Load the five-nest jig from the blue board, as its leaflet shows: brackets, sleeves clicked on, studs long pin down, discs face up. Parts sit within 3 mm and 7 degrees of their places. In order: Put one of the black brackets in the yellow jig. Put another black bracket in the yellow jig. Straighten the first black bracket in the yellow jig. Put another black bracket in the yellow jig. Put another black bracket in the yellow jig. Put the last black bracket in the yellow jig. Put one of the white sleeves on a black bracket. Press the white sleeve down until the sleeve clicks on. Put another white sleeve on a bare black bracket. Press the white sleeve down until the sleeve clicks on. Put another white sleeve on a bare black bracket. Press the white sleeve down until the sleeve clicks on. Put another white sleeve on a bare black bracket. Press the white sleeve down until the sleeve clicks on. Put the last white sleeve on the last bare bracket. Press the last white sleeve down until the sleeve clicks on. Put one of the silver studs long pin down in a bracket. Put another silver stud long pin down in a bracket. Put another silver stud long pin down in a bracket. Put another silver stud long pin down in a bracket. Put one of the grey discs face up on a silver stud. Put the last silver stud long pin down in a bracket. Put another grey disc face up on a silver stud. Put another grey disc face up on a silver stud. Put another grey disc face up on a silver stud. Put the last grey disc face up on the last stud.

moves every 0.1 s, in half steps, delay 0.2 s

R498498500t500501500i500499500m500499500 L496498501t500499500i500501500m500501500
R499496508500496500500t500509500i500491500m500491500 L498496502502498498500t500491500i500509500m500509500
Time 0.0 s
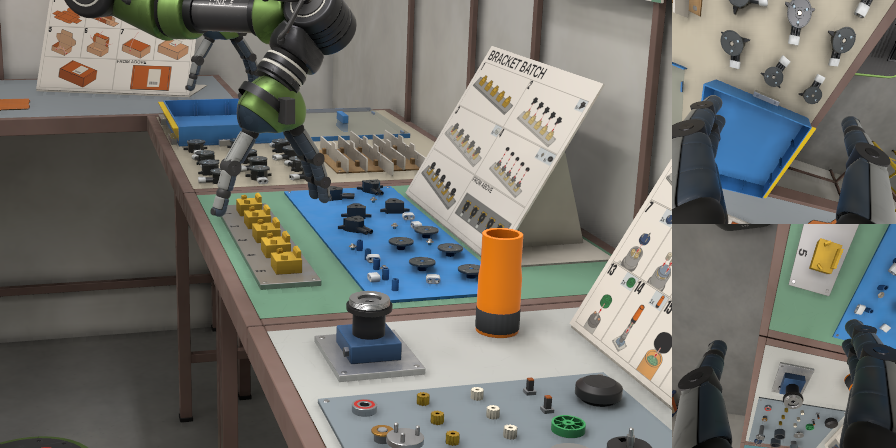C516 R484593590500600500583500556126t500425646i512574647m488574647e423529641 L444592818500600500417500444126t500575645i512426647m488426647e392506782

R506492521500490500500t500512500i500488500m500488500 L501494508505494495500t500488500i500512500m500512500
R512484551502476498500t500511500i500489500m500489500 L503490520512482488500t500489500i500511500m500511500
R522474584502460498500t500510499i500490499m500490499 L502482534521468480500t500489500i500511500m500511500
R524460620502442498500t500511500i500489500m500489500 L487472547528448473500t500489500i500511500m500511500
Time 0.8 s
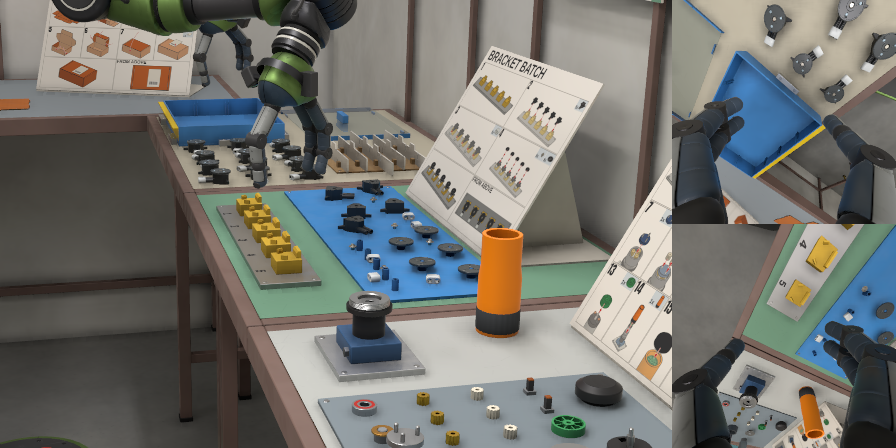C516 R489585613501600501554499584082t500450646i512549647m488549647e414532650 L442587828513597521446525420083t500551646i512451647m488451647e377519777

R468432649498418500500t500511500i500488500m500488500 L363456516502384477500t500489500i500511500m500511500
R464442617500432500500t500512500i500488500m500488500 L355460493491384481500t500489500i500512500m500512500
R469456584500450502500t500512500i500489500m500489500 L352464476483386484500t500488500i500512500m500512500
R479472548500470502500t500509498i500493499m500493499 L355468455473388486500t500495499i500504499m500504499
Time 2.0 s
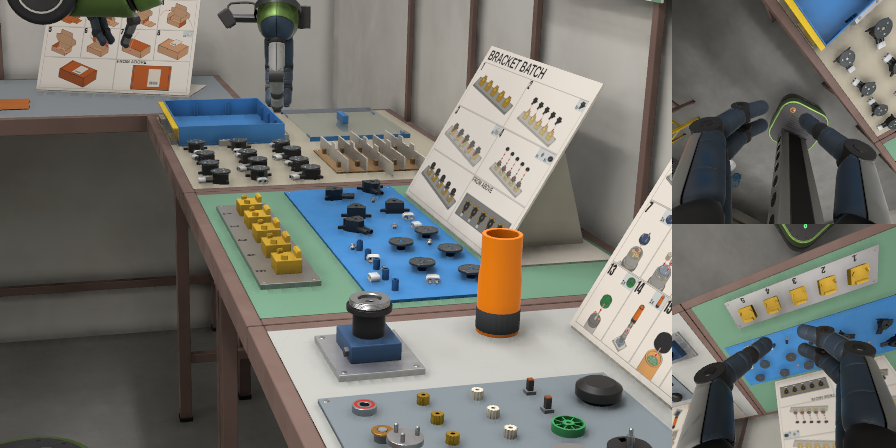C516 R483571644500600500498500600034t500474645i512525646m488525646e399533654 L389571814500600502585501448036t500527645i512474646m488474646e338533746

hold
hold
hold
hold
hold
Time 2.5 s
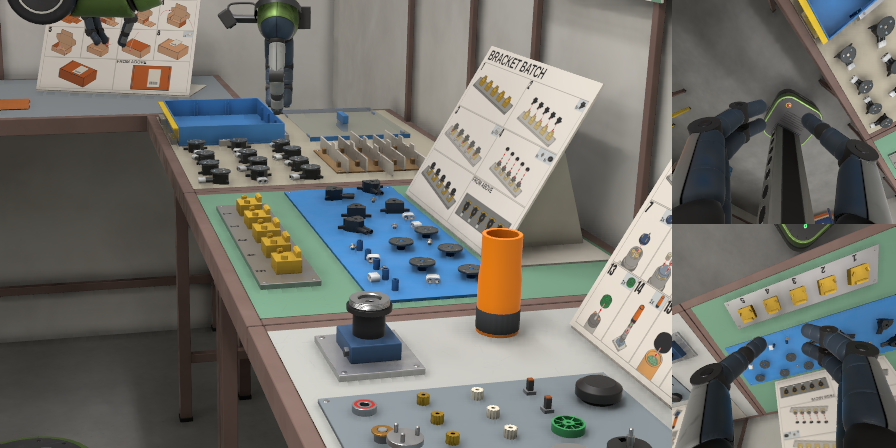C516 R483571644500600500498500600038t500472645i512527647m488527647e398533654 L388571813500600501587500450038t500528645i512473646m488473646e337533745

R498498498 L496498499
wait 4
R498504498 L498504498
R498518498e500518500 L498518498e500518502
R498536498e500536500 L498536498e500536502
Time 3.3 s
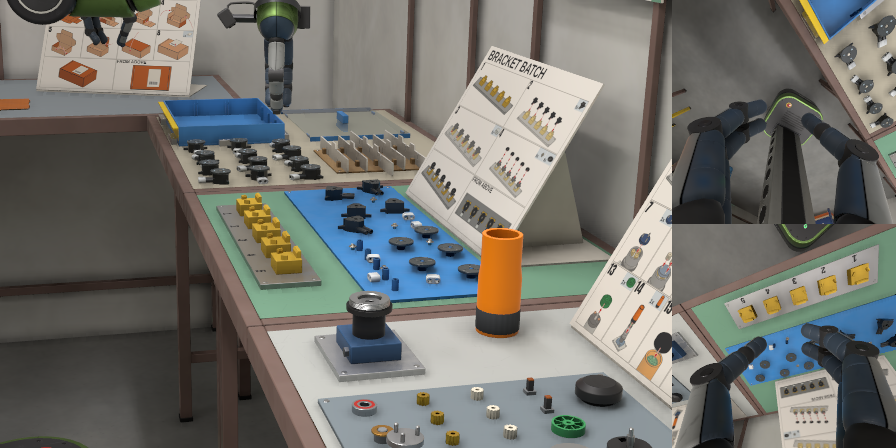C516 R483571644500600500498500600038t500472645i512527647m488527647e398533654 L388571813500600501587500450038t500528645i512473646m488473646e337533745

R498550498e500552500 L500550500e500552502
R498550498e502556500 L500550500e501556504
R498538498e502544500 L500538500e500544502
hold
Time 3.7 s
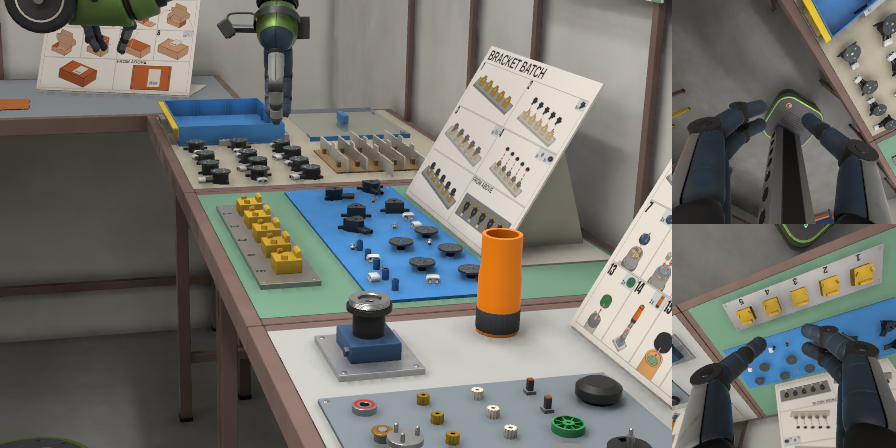C516 R482577644500600500498500600038t500472645i512527647m488527647e398540654 L388577813500600500587500450038t500528645i512473646m488473646e337540745

hold
hold
hold
B500498499
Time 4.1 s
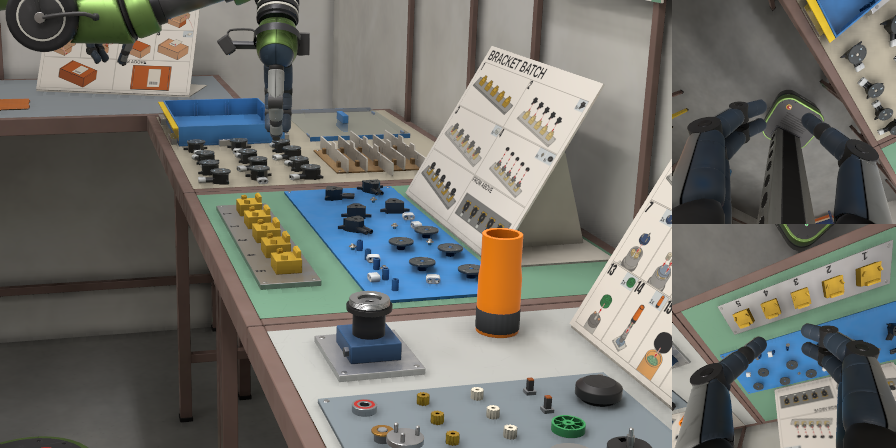C516 R482580644500600500498500600038t500472645i512527647m488527647e398543654 L388580813500600501587500450038t500528645i512473646m488473646e337543745

B501492496
B503483491
L501498496500500500500 B505473486
B506464481
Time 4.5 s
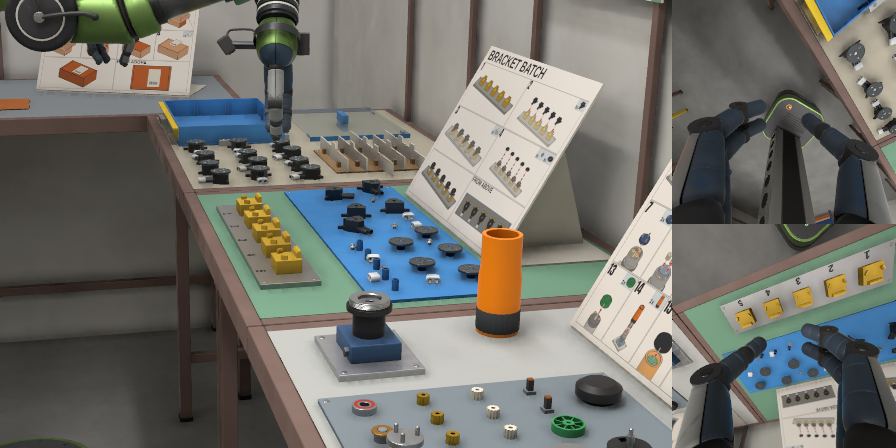C516 R483580641500600500500500600038t500472645i512527647m488527647e400543651 L391581811500600500586500449038t500528645i512473646m488473646e340543743

B507455477
B509448474
B509442471
B509438468
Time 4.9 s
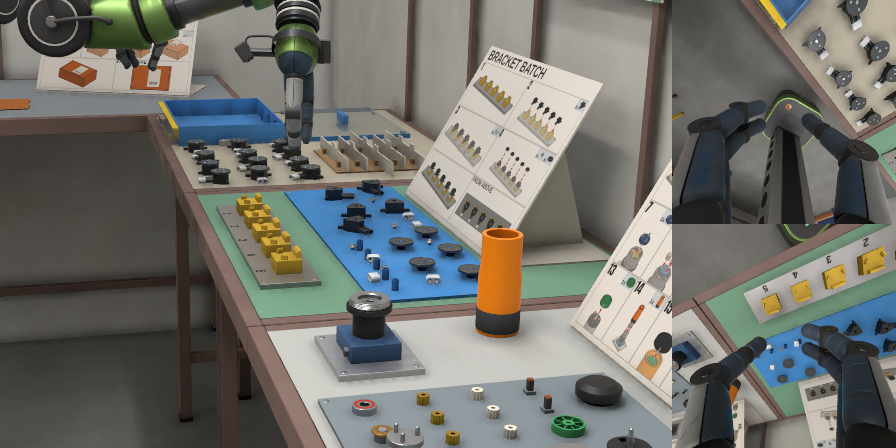C516 R493580618500600500506500600038t500472645i512527647m488527647e410543634 L412581794500600500583500444038t500528645i512473646m488473646e356543730

B510435466
B510433466
R499500498 L499498496 B510433466
B510434466
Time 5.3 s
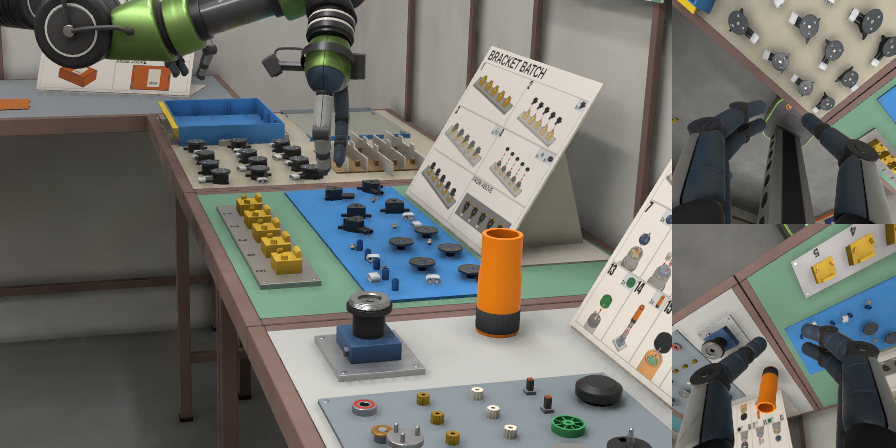C516 R504580584500600500516500599038t500472645i512527647m488527647e423543608 L441581767500600500577500436038t500528645i512473646m488473646e379543709

B510437467
B509441470
B508448473
B507455476
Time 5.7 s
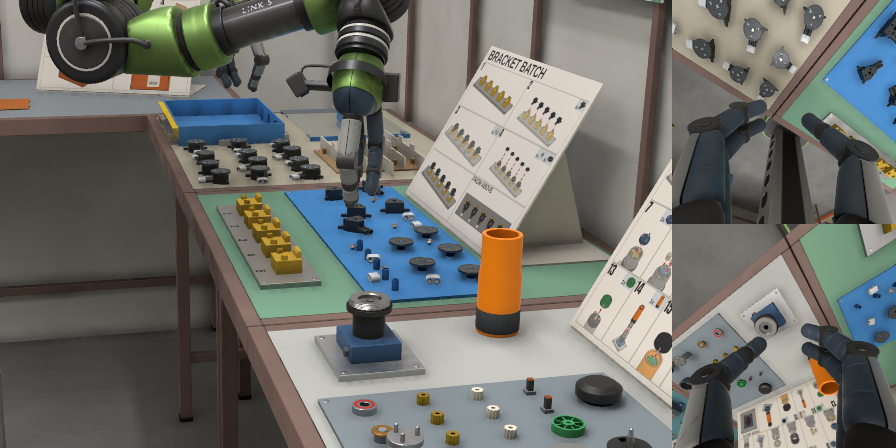C516 R512581549500600501525499597038t500472645i512527647m488527647e433543582 L466580737500600501570501429038t500528645i512473646m488473646e399543686

B506462480
B505471485
B504481490
B502491495
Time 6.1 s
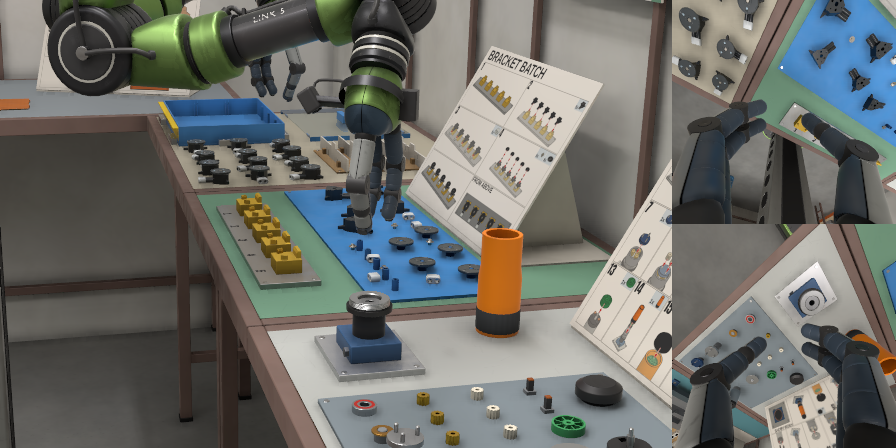C516 R515581527500600501531499595038t500472645i512527647m488527647e438543565 L480580718500600501566501425038t500528645i512473646m488473646e410543671

hold
hold
hold
hold
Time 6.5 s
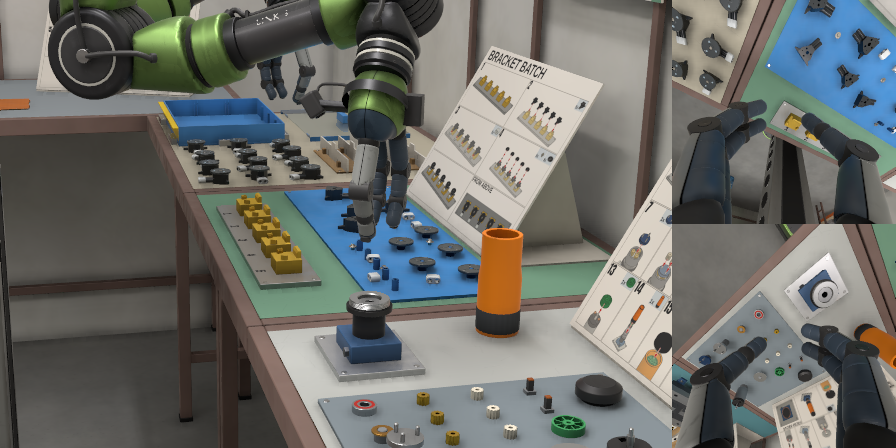C516 R515580525500600500532500595038t500472645i512527647m488527647e439543562 L482580716500600500565500424038t500528645i512473646m488473646e412543669

hold
hold
E511501
E535505
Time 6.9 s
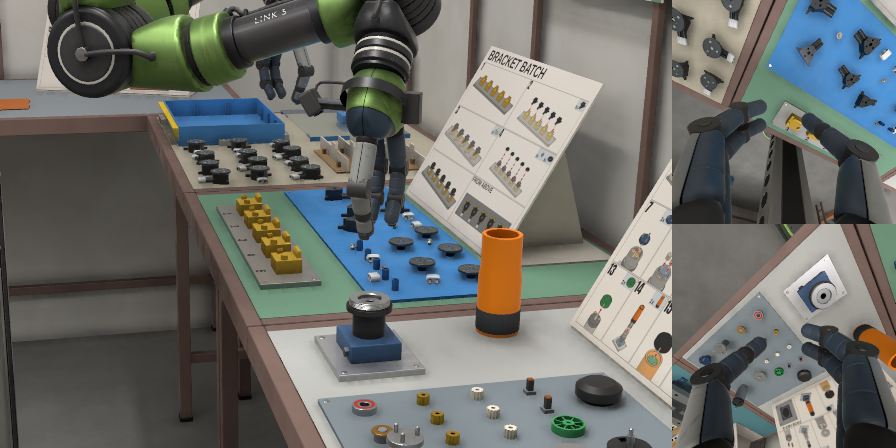C516 R515580525500600500532500595038t500472645i512527647m488527647e439543562 L482580715500600500565500424038t500528645i512473646m488473646e412543669

E569509
E603513
E627516
E639518
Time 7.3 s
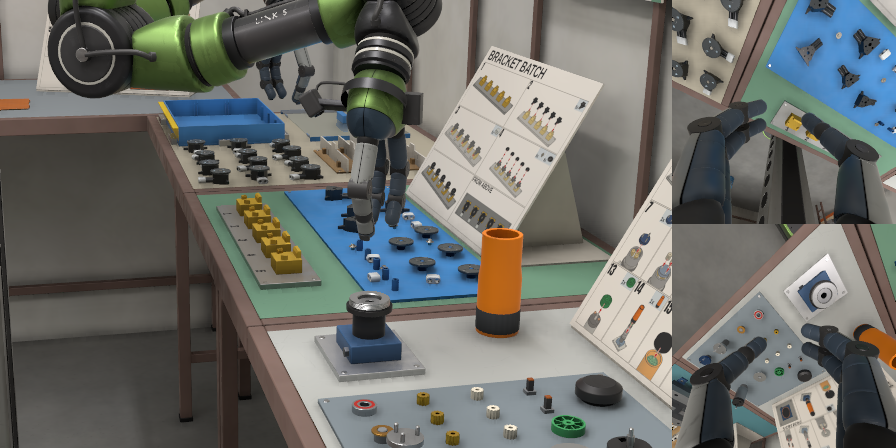C516 R515580525500600500532500595038t500472645i512527647m488527647e439543562 L482580716500600500565500424038t500528645i512473646m488473646e412543669

E635518
E618516
E587511
E551507
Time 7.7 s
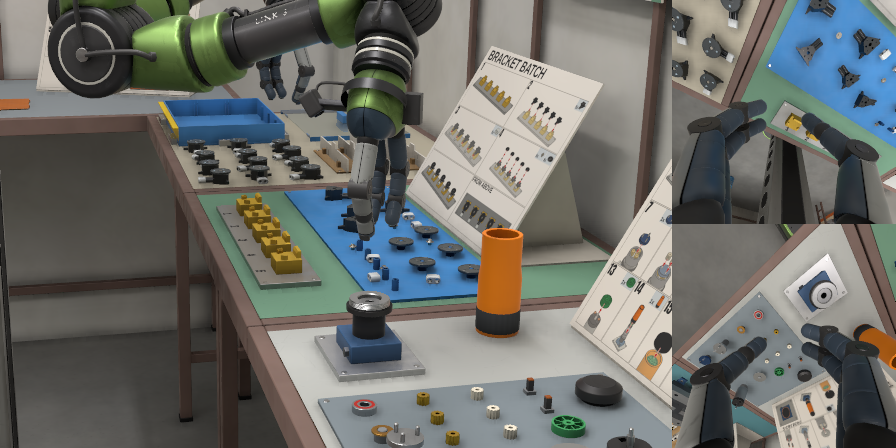C516 R515580525500600500532500595038t500472645i512527647m488527647e439543562 L482580716500600500565500424038t500528645i512473646m488473646e412543669

hold
hold
hold
hold
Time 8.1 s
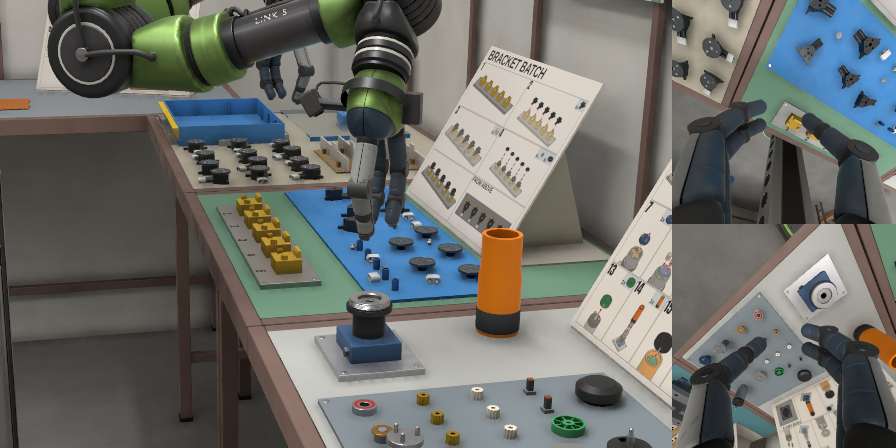C516 R515580525500600500532500595038t500472645i512527647m488527647e439543562 L482580716500600500565500424038t500528645i512473646m488473646e412543669

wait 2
L507506504500492500500
L520516510500480500500
L544534520500456500500
L567552532500434500500
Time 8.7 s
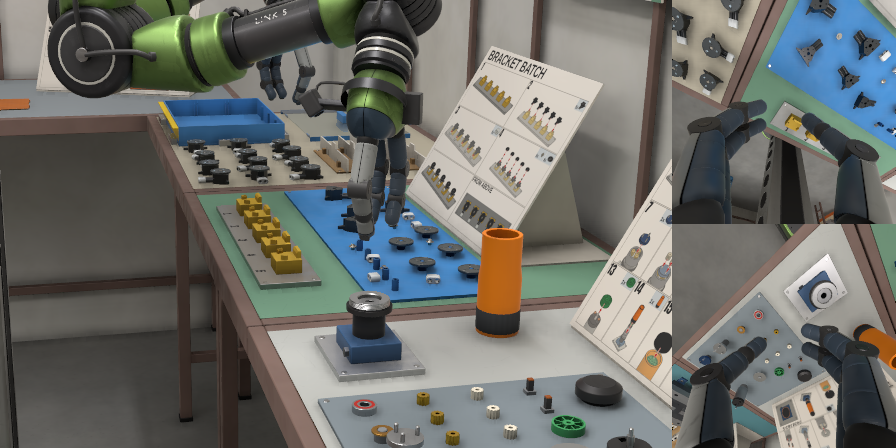C516 R515580525500600500532500595038t500472645i512527647m488527647e439543562 L483581716500600500568500427038t500528645i512473646m488473646e412543669

L590572544501412498500
L609584551501396498500
L617592556501388498500
L619594557502386496500
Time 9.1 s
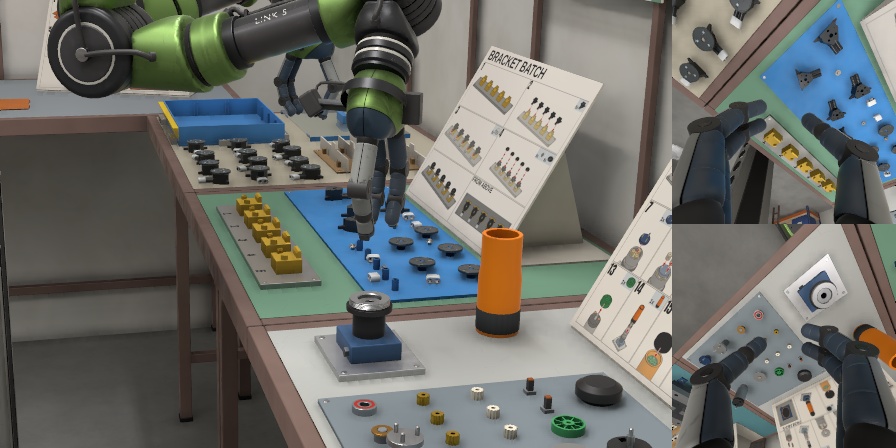C516 R515580525500600500532500595038t500472645i512527647m488527647e439543562 L496591722499600500592501461038t500528645i512473646m488473646e416543672

L609594551504398497500
L593590543505414496500
L566576529505438496500
L541558517503460495500
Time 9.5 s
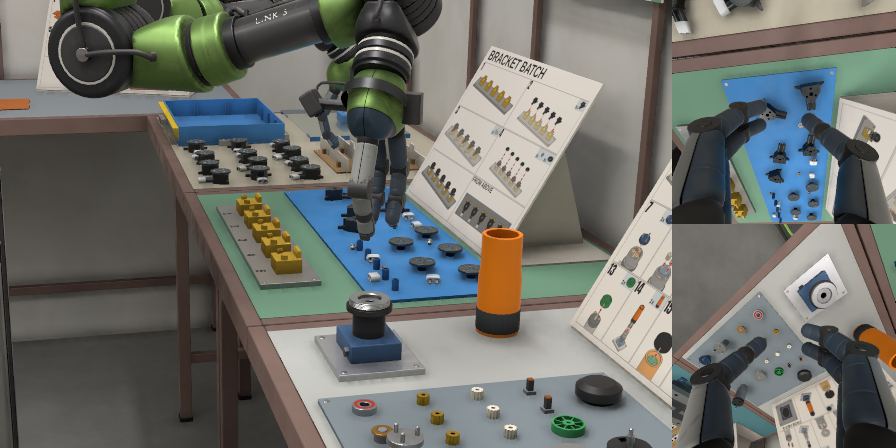C516 R515580525500600500532500595038t500472645i512527647m488527647e439543562 L513607731498600499598502517038t500528645i512473646m488473646e426541679

L519534507
L507518504
hold
L500500500
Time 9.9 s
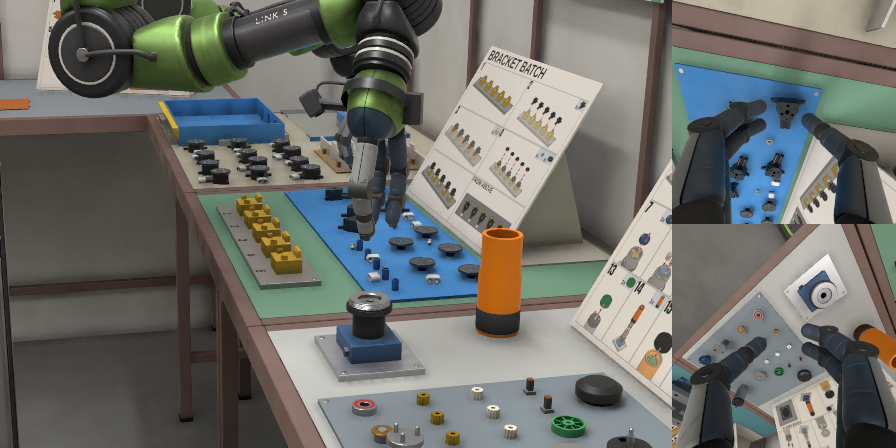C516 R515580525500600500532500595038t500472645i512527647m488527647e439543562 L519614733500600499594500534038t500528645i512473646m488473646e431540681

hold
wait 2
L499500497
L499504493
L502510488
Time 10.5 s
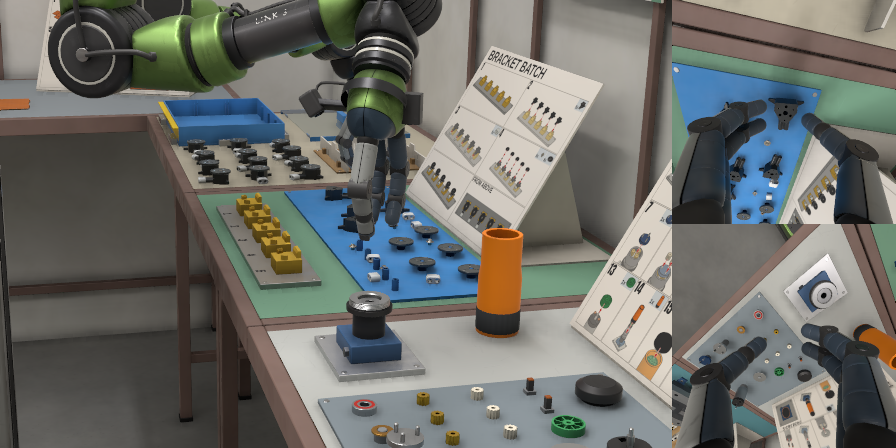C516 R515580525500600500532500595038t500472645i512527647m488527647e439543562 L519614733500600500594500534038t500528645i512473646m488473646e431540681

L503520486502500501500
L502528488
L502532492
L500528496
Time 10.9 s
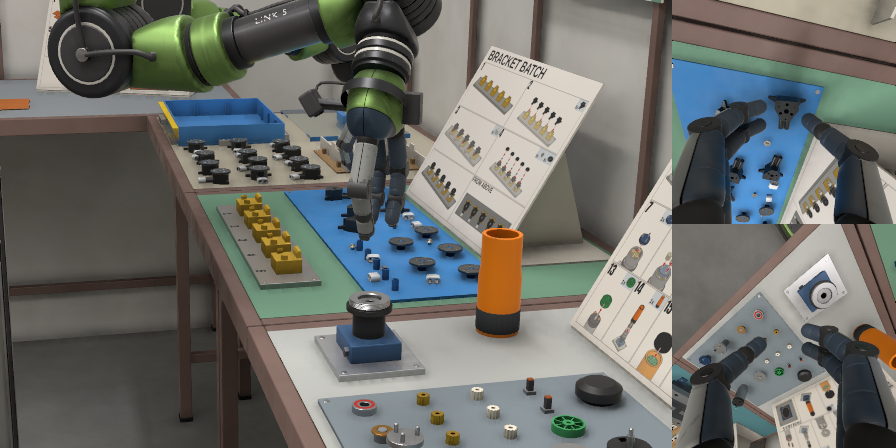C516 R515580525500600500532500595038t500472645i512527647m488527647e439543562 L519617731500600500594500534038t500528645i512473646m488473646e431540681

L498520499
hold
hold
hold
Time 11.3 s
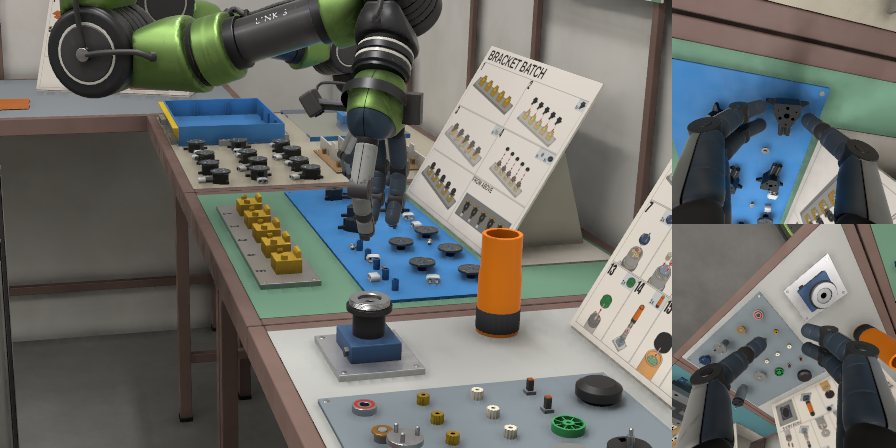C516 R515580525500600500532500595038t500472645i512527647m488527647e439543562 L520621731500600501594500534038t500528645i512473646m488473646e433540681

L498500499
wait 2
Lt500496500i500503500m500503500
Lt500489500i500511500m500511500
Lt500497500i500502500m500502500
Lt500499500i500501500m500501500
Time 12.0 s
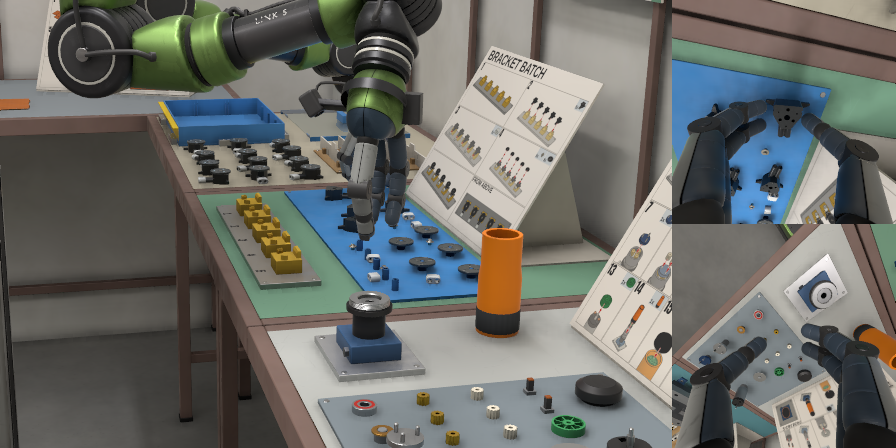C516 R515580525500600500532500595038t500472645i512527647m488527647e439543562 L520621731500600501594500534035t500526645i512474646m488474646e433540682

Li500499500m500504500
Lm500504500
Lm500504500
Lt500498500i500501500m500501500
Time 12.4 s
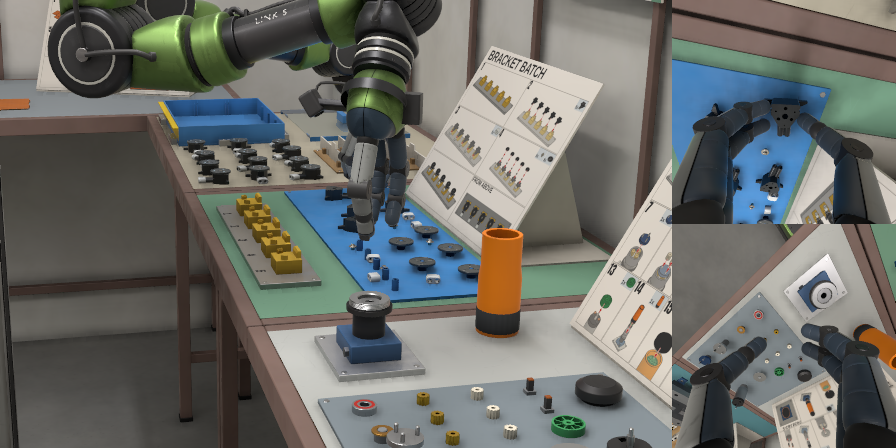C516 R515580525500600500532500595038t500472645i512527647m488527647e439543562 L520621731500600501594500534028t500523645i512477646m488480646e433540682

Lt500493498i500505499m500503499
Lt500488496i500509498m500507498
L498496499
L498486499i500510497m500505498
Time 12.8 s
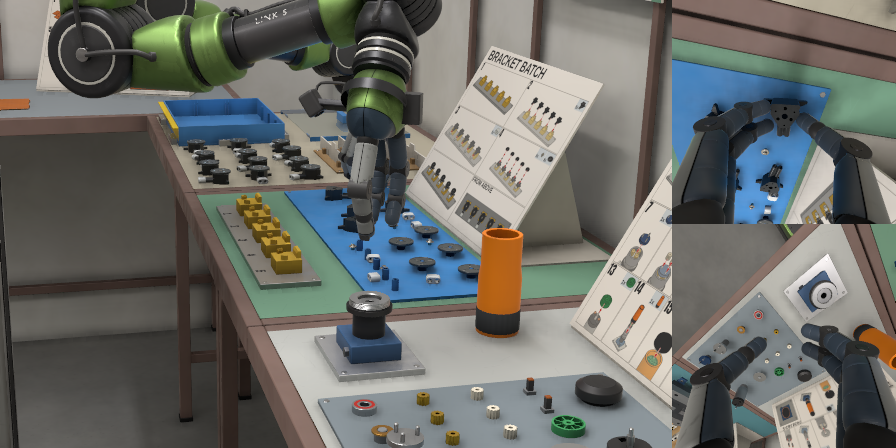C516 R515580525500600500532500595038t500472645i512527647m488527647e439543562 L520621731500600501594500534023t500520645i512478646m488483646e433540681

L496470498500502500500i500512497m500504499
L486446488500514500500t500492498
L468428475499528502500m500504499
L441434454499552502500
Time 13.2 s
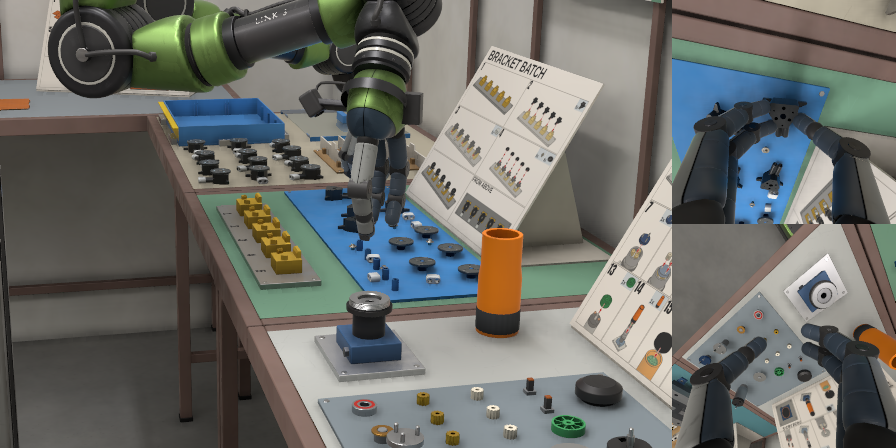C516 R515580525500600500532500595038t500472645i512527647m488527647e439543562 L519619731500600501594500534020t500519644i512478646m488486645e431540681

L414452431497576501500t500490497i500513496m500505498
L390474412497600501500
L376486400498616499500
L368494394498624499500
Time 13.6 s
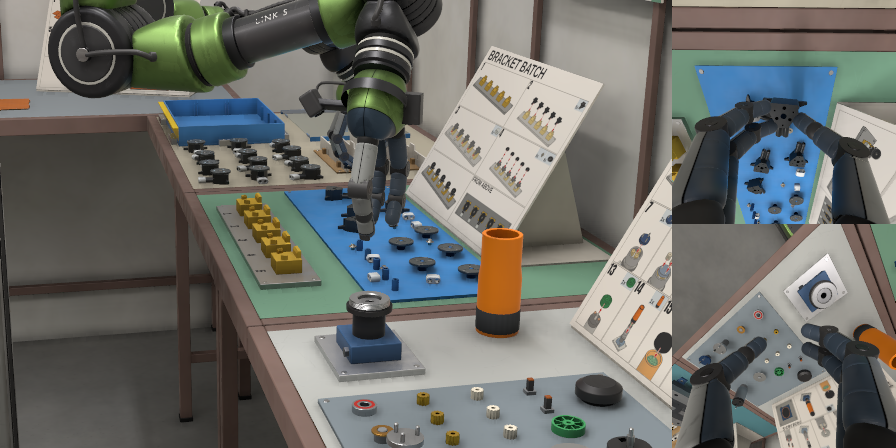C516 R515580525500600500532500595038t500472645i512527647m488527647e439543562 L510610723499600500600501505019t500519644i512478647m488487645e419542674

L365498390498626499500
L366498388497626501500
L371500393497622501500
L385500405496608500500
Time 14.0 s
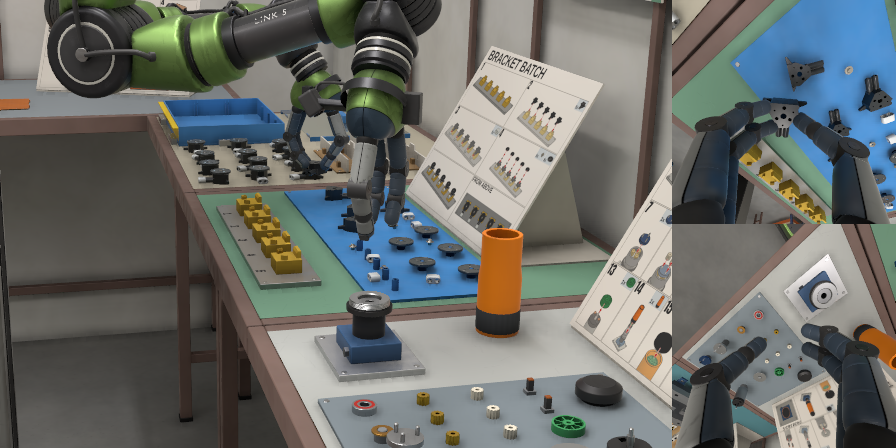C516 R515580525500600500532500595038t500472645i512527647m488527647e439543562 L490609707499600501582501443019t500519644i512478647m488487645e405543664

L403504421496590500500
L432510445496564503500
L457516466498540504500
L477514484
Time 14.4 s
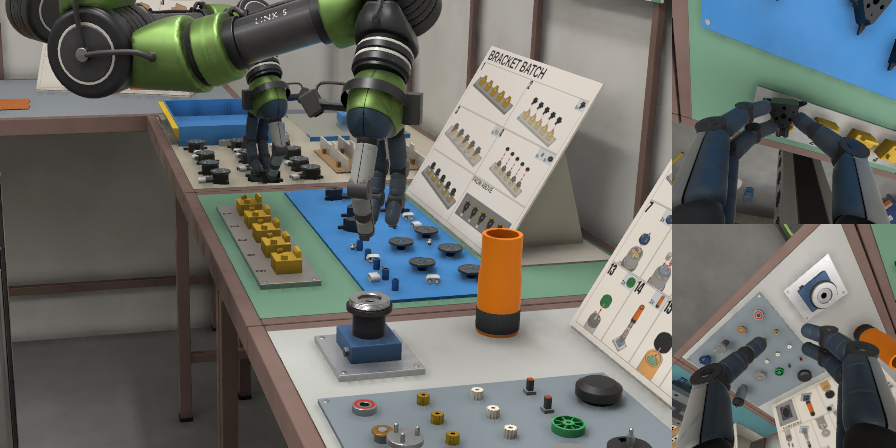C516 R515580525500600500532500595038t500472645i512527647m488527647e439543562 L472609692501600501538501407019t500519644i512478647m488487645e396541657

hold
hold
hold
hold
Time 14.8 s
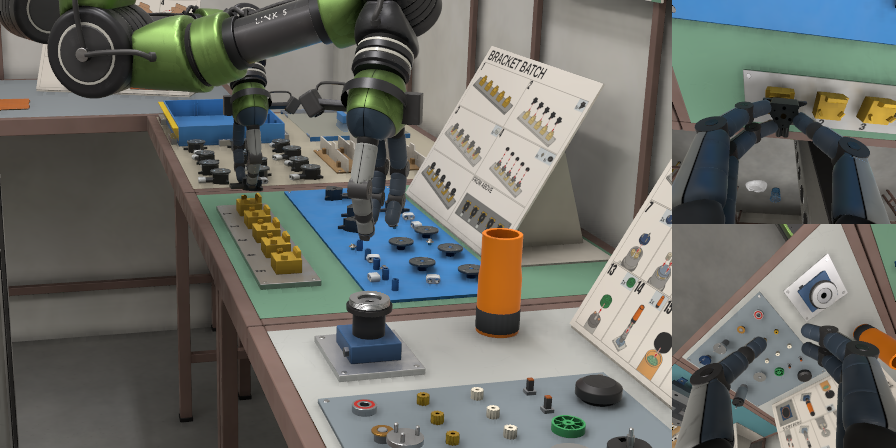C516 R515580525500600500532500595038t500472645i512527647m488527647e439543562 L469611689499600500526501403019t500519644i512478647m488487645e395541657

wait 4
L499500502
hold
hold
hold
L498486499
L502474501
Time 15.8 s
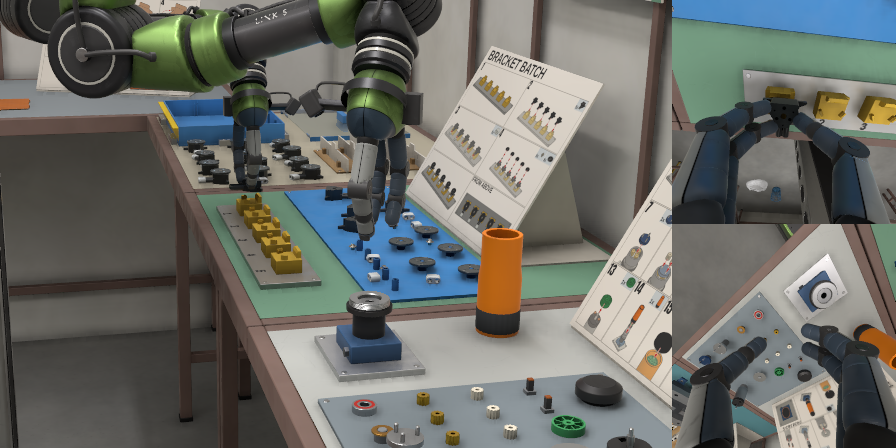C516 R515580525500600500532500595038t500472645i512527647m488527647e439543562 L469611689499600500526501403019t500519644i512478647m488487645e395541657

L512460504
L529458508498498499500i500514495
L561472518499496497500
L589496523499492497500
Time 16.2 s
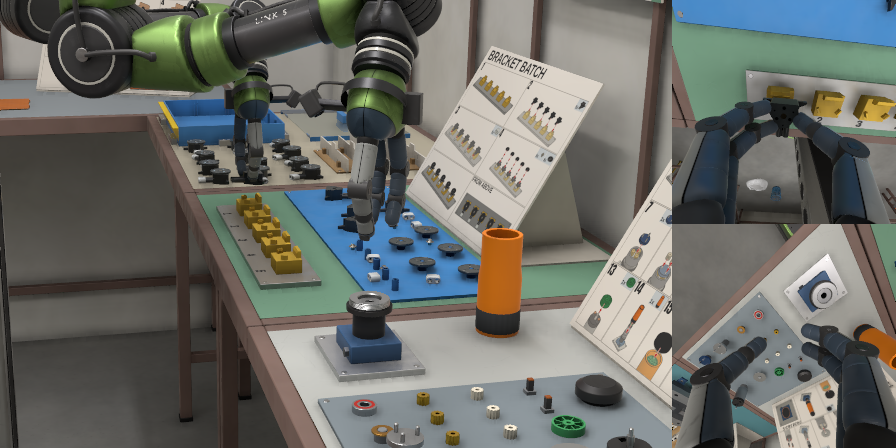C516 R515580525500600500532500595038t500472645i512527647m488527647e439543562 L470606690499600500526500403019t500519644i512478646m488487645e396541658

L612520531501490498500
L622538534500490500500
L606556530500492500500
L583566522499494497500
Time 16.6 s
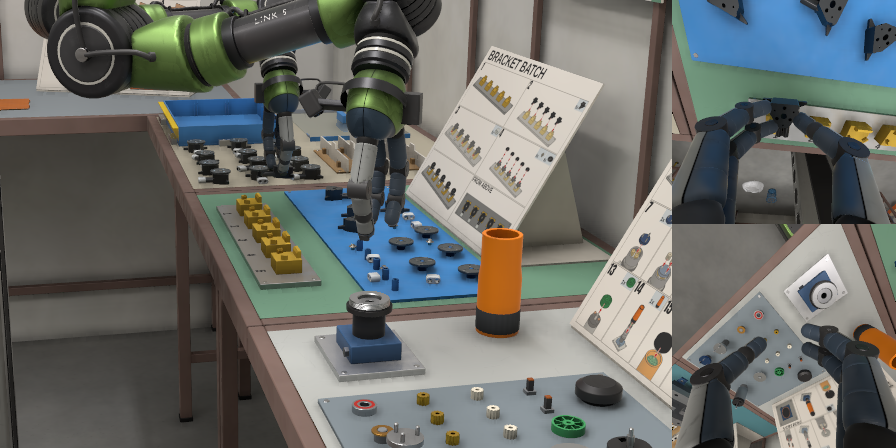C516 R515580525500600500532500595038t500472645i512527647m488527647e439543562 L486608694500600500531500405019t500519644i512478646m488487645e407543666

L549562514
L523548507
L506528501
L500514500
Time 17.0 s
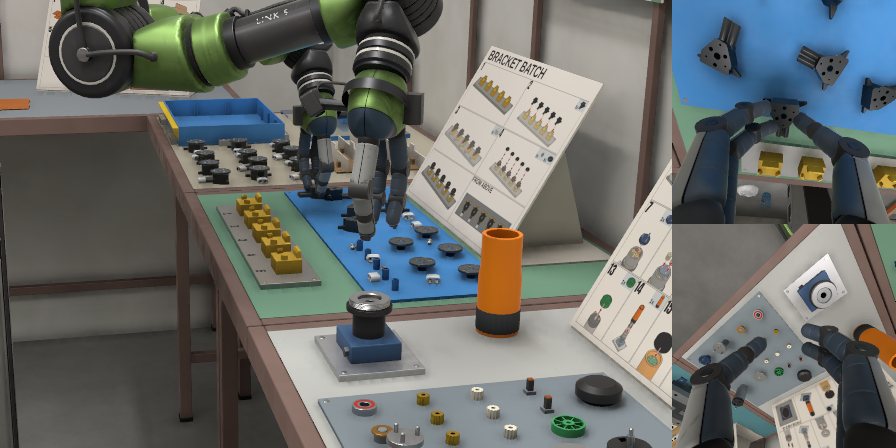C516 R515580525500600500532500595038t500472645i512527647m488527647e439543562 L497618697500600500533500406019t500519644i512478646m488487645e418543672

hold
hold
hold
hold
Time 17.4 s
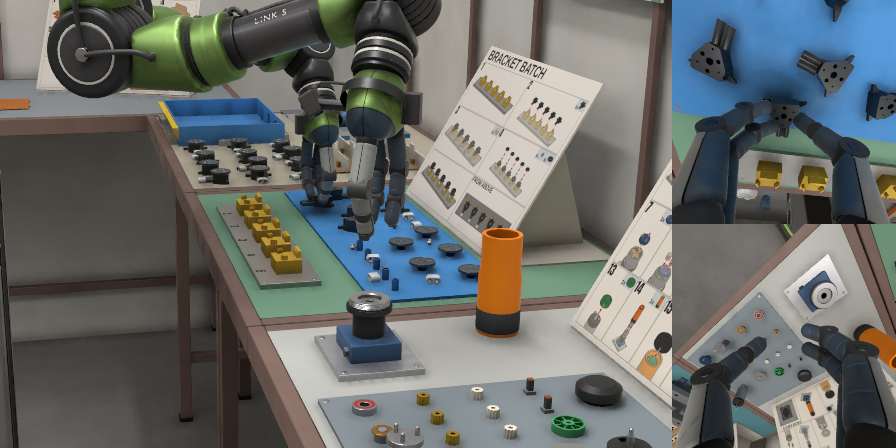C516 R515580525500600500532500595038t500472645i512527647m488527647e439543562 L497619697501600500533500406019t500519644i512478646m488487645e418543672

hold
L498502499
L498506499502498501500
L498510499
L498512499
L498510499500500500500
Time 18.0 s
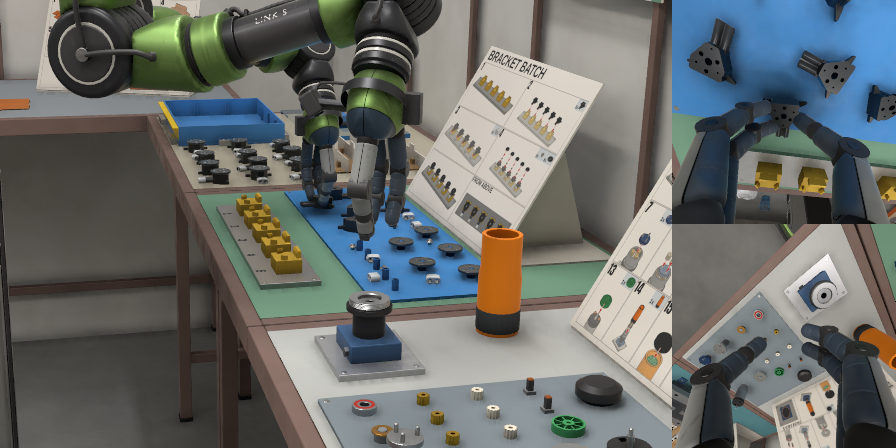C516 R515580525500600500532500595038t500472645i512527647m488527647e439543562 L497620697500600500534500406019t500519644i512478646m488487645e418543672

hold
hold
hold
Lt500492498i500513496m500504499
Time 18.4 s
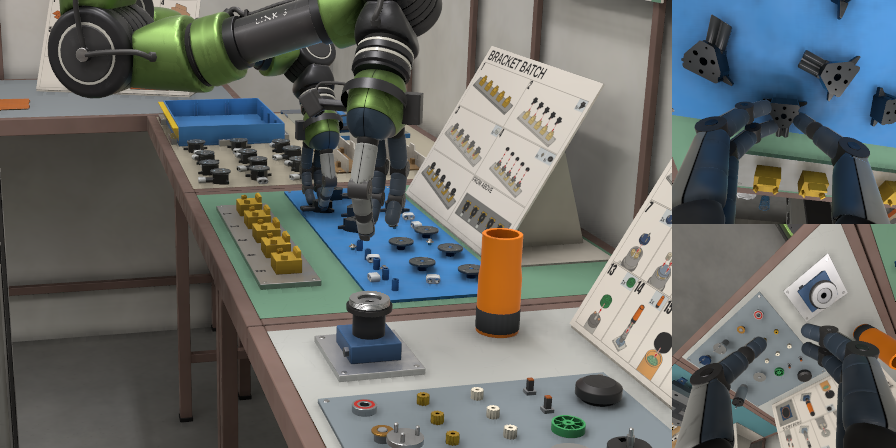C516 R515580525500600500532500595038t500472645i512527647m488527647e439543562 L497621697500600500534500406019t500519644i512478646m488487645e419543673

L497498501t500496499i500506498m500502499
L497496501t500500499i500499500m500499500
L497494501t500501500i500498500m500498500
L498492499t500503500i500497500m500497500
L498484499t500504500i500497500m500496500
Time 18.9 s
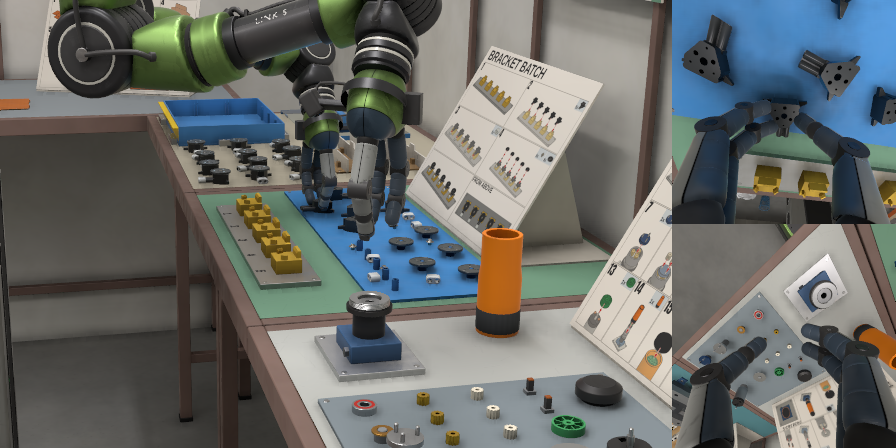C516 R515580525500600500532500595038t500472645i512527647m488527647e439543562 L497621697500600500534500406021t500520645i512477646m488486645e418543673

L498462499t500506500i500495500m500490501
L498438499t500505500i500497500m500490501
L499434502t500504501i500499500m500492501
L497448501m500495501
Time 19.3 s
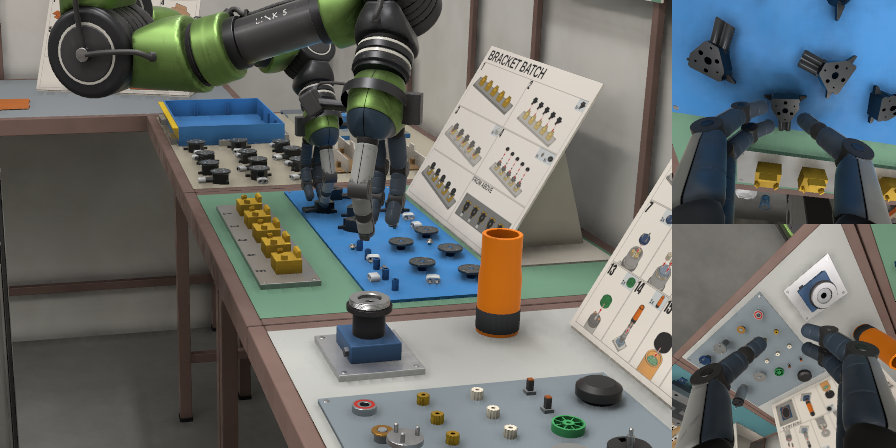C516 R515580525500600500532500595038t500472645i512527647m488527647e439543562 L497618697500600500534500406032t500525645i512473647m488480645e417543672

L497484501
L498518499499500502500
L500536500
L500536500
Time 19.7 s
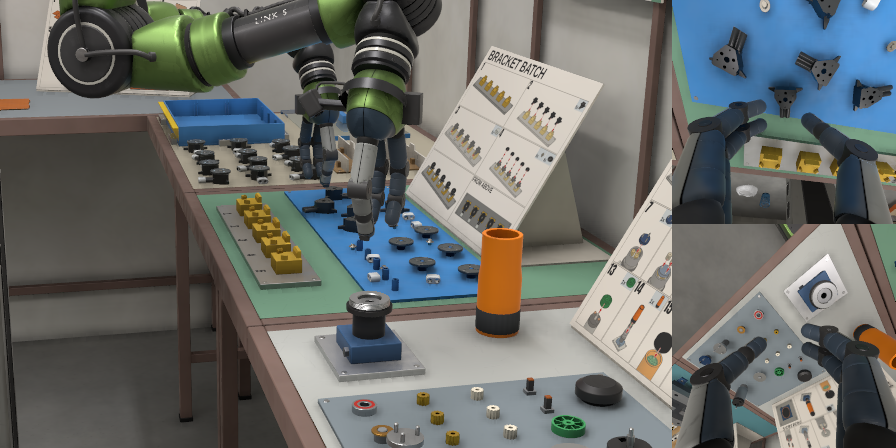C516 R515580525500600500532500595038t500472645i512527647m488527647e439543562 L497611697500600500534500406038t500528646i512473647m488473646e417543672

L497524501
hold
hold
L498502499
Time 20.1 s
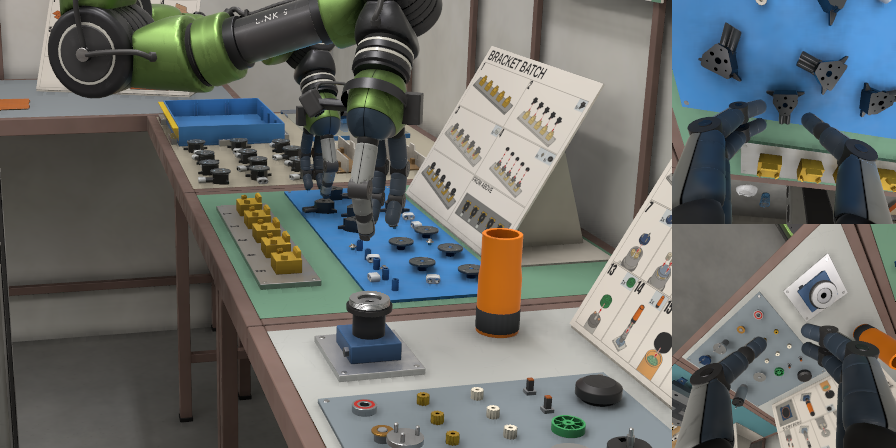C516 R515580525500600500532500595038t500472645i512527647m488527647e439543562 L497616697500600500534500406038t500528646i512473647m488473646e418543672

hold
hold
hold
L499498502500498500500
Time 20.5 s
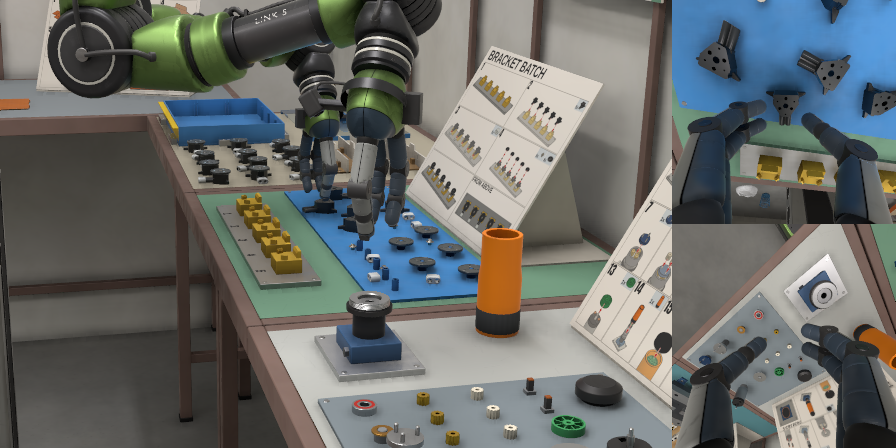C516 R515580525500600500532500595038t500472645i512527647m488527647e439543562 L497617697500600500534500406038t500528646i512473647m488473646e418543672

L501500503500496500500
L503504504501492498500
L504512505501488498500
L503518504
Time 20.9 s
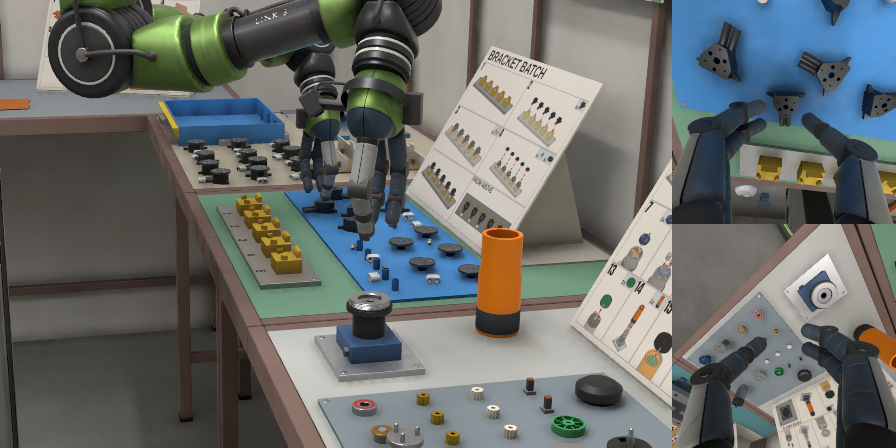C516 R515580525500600500532500595038t500472645i512527647m488527647e439543562 L498617697500600500535500406038t500528646i512473647m488473646e418543672

L501524503
L499520502
L499516502498498499500
hold
